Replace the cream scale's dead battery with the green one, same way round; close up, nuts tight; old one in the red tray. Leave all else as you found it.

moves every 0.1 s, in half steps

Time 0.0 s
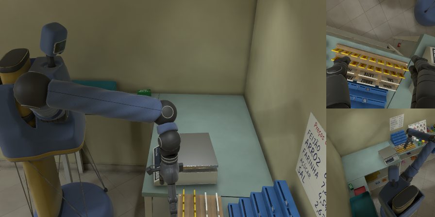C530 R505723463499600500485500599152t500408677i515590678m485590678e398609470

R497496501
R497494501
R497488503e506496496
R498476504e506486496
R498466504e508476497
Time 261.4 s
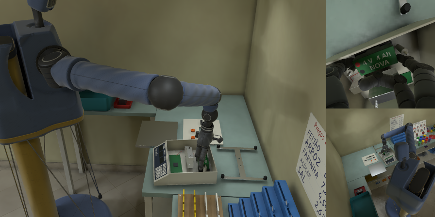C530 R548753556489599497462493408068t500422673i515551681m485474619e502617480

Rt500506510i500521495
Rt500494501i500504498
Rt500485495i500494500
Rt500478490i500491502
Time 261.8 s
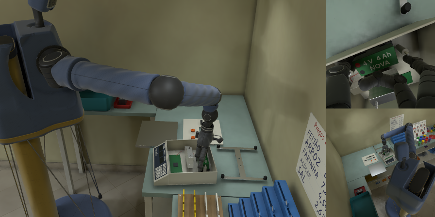C530 R548753556488599496462492408081t500416679i515565678m485474619e502617480

Rt500492496i500493501
R497496501t500502500
Rt500510504
hold
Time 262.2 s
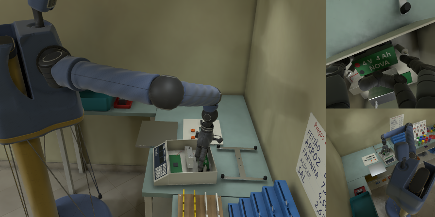C530 R547753555488599496462492408084t500411675i515559679m485474619e502617480

Rt500503502
Rt500499500
R497494501
R497478501
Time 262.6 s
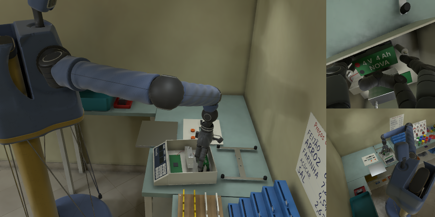C530 R547753555488599496462492408081t500413677i515559679m485474619e502617480

R497456501t500499500
R497436501
R497426501
R497448501
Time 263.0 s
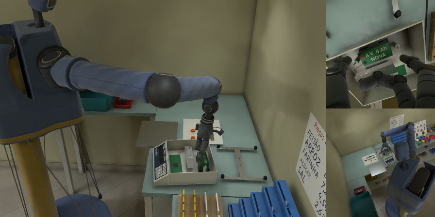C530 R548740555489599496462492408082t500412677i515559679m485474619e499614477

hold
hold
R497498501
R497494501t500501500i500498500m500506521
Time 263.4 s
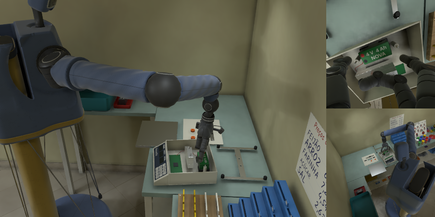C530 R547740555488599496462492408082t500412677i515559679m485474620e499613477

R497476501500502500500t500510500i500489500m500545559
R498456505500506500500e496484498
R503438523499514497500t500508499i500489499e501474507
R511430544497524497500t500504499i500488499
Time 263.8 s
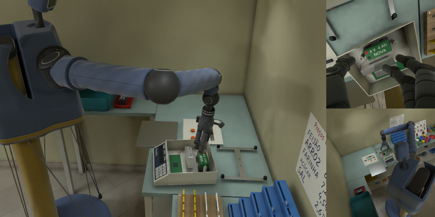C530 R548730558489599497455492411087t500422677i515547678m485517678e499610477

R522448575497536497500t500505499i500488499
R533474604496546494500t500512499i500488500
R536492616496550494500t500519500i500488500
R537498619498550495500t500520500i500489500e554494596
